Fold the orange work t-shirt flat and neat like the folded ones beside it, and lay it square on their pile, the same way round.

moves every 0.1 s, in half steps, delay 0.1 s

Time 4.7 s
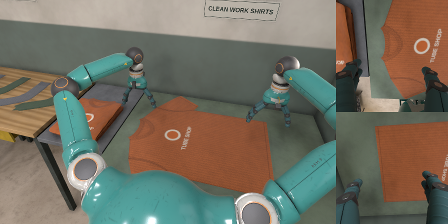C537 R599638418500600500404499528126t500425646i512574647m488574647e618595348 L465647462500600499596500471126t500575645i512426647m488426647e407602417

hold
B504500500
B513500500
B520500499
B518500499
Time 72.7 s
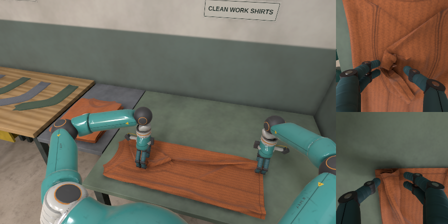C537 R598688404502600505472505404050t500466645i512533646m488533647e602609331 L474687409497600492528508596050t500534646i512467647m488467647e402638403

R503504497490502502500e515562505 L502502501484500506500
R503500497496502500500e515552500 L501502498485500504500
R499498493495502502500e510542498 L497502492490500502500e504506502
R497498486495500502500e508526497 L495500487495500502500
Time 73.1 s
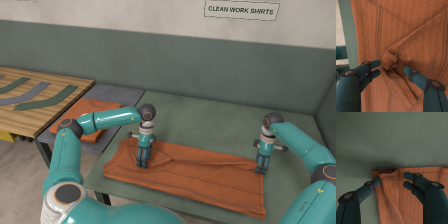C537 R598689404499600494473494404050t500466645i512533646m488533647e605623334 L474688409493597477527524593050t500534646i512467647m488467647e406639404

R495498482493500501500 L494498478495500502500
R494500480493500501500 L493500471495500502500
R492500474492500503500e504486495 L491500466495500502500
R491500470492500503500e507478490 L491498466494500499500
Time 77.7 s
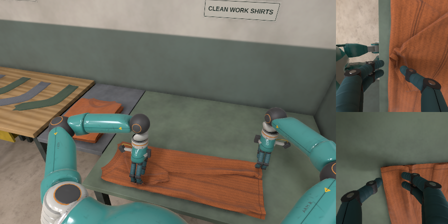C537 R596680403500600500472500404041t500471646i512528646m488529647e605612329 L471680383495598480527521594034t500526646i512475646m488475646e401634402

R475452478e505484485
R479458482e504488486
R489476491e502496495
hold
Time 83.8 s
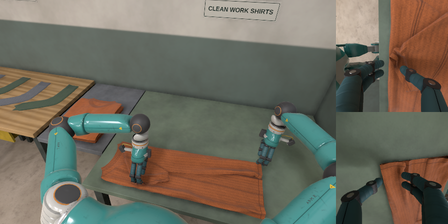C537 R597676405484598493471489405041t500471646i512528646m488529647e611618334 L471680383495598480527521594034t500526646i512475646m488475646e401635402

R495480511500498489500e485476515
R496484509500498491500e486480511
R497486507501498492500e489482510
R498488505501498494500e491486505
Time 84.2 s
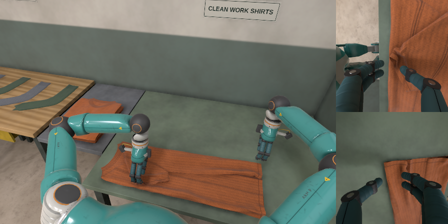C537 R596672407494600493472491405041t500471646i512528646m488529647e608613337 L471680383495598480527521594034t500526646i512475646m488475646e401635402

R498488504500498496500e493490506
R498492504e495492502
R499496502501500498500
hold
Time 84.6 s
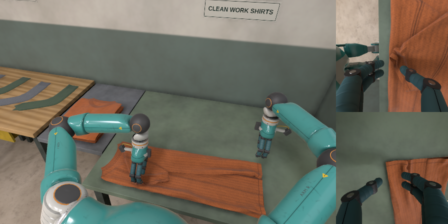C537 R596669408497600493472493404041t500471646i512528646m488529647e606610338 L471680383495598480527521594034t500526646i512475646m488475646e401635402

hold
hold
R502508501t500502500i500499500m500499500 L496500498502500501500t500498499m500501500
R504516500t500508498i500494499m500493499 L494502499503500499500t500493498i500504499m500504499
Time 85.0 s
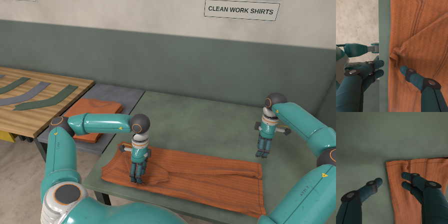C537 R596669408498600493472493404041t500471646i512528646m488529647e606610338 L471680383495598480527521594034t500526646i512475646m488475646e401635402

R507524499t500503500i500497500m500496500 L492504499504500500500t500497499i500501500m500502500
R507530499t500508498i500494499m500494499 L490506498504500500500t500493498i500506499m500506499
R507532499t500517494i500487496m500487496 L490508498505500498500t500500501i500500501m500501500
R507534499t500503500i500498500m500497500 L492510499505500498500t500503502m500499501
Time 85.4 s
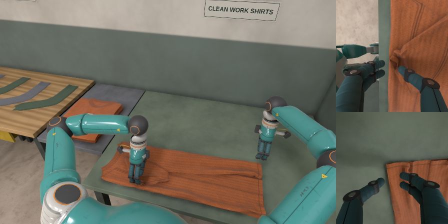C537 R597674408498600493472493404031t500476645i512524646m488524646e607612338 L469681383495598483527518594027t500521644i512477646m488478646e399635402

R505536498t500494502i500503501m500503501 L492512499507500499500t500504502
R504534500 L494512499507500499500
R503534499i500504501 L496514500505500498500t500501500
R502534501 L498516499504500500500
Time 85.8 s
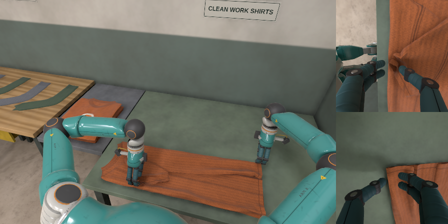C537 R598682408498600493472493404028t500477645i512522646m488522646e608615338 L468684383496599488528513595029t500523646i512477647m488477647e396635400

R500534500 L498516499
R500532500 L500516500
R500526500 L500516500
R500518500 L500514500
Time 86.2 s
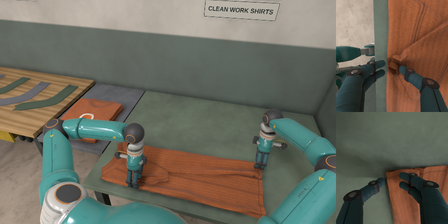C537 R598688408498600493472493404031t500475645i512524646m488523646e609618339 L467687383497599490528511596030t500524646i512477647m488477647e396637400

R500508500
L500502500
hold
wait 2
R501502503t500504500i500496500m500496500 Lt500494500i500505500m500506500
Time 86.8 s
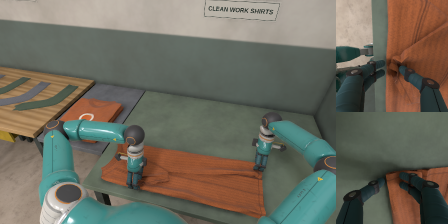C537 R598692408498600493472493404031t500475645i512524646m488523646e609619339 L468689383497599490528511596030t500524646i512477647m488477647e396638400

L497502501
R502500505t500504500m500496500 Li500505500m500506500
R502500505t500504500i500496500m500496500 L497502501t500494500i500505500m500506500
R502500505t500504500i500496500m500496500 Lt500495500i500505500m500506500
